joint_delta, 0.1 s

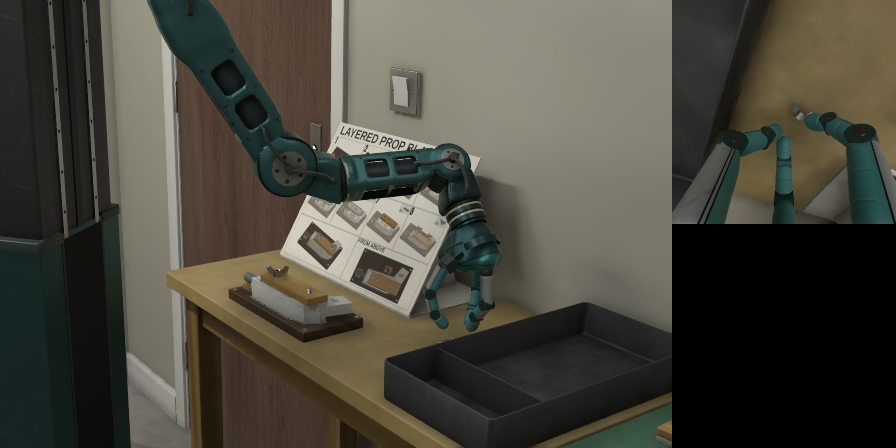R joints -32 24 68 -39 -82 -104, 503 180 45, 0 0 -100, -74 67 0, 21, tips 0 -10 153, 32 18 152, -9 5 152. Torso joints 811. Base. Camera 699 -1247 607, -27 92 -27, 96 28 1

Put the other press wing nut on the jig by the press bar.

R501475541514526439501t500500500i500500500m500500500 B500500500
